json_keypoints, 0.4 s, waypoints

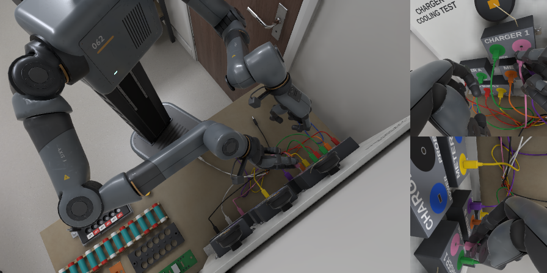R 653 -1 239, 87 48 -6, -8 3 -100, 2, tips 15 37 124, 24 55 126, 6 56 125, -14 42 57. L 590 91 243, 5 -16 -99, -97 -25 -1, 14, tips 17 -25 107, 26 -68 109, 6 -44 75, -13 -40 66. Base. Camera 587 -229 911, -25 23 -94, 82 56 -8
{"right": {"points": [548.6, -58.8, 246.2, 654.2, -0.9, 250.2, 652.4, -0.3, 228.0], "thumb": [15.2, 37.0, 123.6], "index": [24.2, 55.2, 125.6], "middle": [5.6, 56.2, 124.6], "ring": [-13.5, 42.4, 56.7]}, "left": {"points": [583.9, 109.9, 361.3, 573.1, 86.8, 242.7, 606.1, 95.5, 243.0], "thumb": [17.5, -25.1, 107.0], "index": [25.9, -67.6, 108.6], "middle": [5.6, -43.9, 74.8], "ring": [-13.1, -40.3, 66.5]}, "base": [0.0, 0.0, 0.000]}

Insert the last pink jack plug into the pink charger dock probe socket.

{"right": {"points": [558.8, -63.1, 247.6, 664.3, -5.2, 250.5, 662.6, -4.6, 230.6], "thumb": [22.4, 75.4, 103.1], "index": [22.2, 32.7, 114.6], "middle": [5.6, 38.8, 114.7], "ring": [-13.3, 41.6, 57.1]}, "left": {"points": [583.7, 109.6, 361.3, 572.9, 86.6, 242.8, 606.0, 95.3, 243.1], "thumb": [17.5, -24.9, 107.0], "index": [26.2, -67.4, 108.6], "middle": [5.6, -44.1, 74.4], "ring": [-13.2, -40.3, 66.6]}}
